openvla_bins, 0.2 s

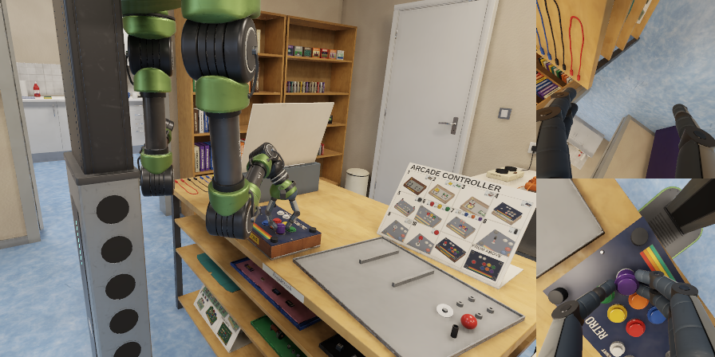R 44 154 1138, -5 99 11, -100 -5 -4, 25, tips 0 -21 145, 12 21 146, -12 21 147. L -501 -23 1463, -20 64 74, -51 58 -63, 126, tips 0 75 145, 12 -74 147, -12 -74 147. Base. Camera 1366, 4 -96 -29

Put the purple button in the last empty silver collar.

128 128 130 129 128 128 20 128 128 128 128 128 128 128 128 128 128 128 128 128 128 128 255 128 128 128 128 128 128 128 128 128 128 128 128
